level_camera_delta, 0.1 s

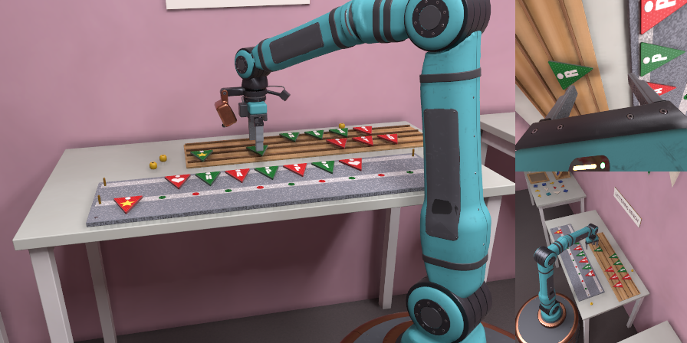R -17 432 1292, 0 100 0, 19 0 -98, 93. Camera 499, -1 38 93, 100 3 0

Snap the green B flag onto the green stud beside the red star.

R554500553500500500500
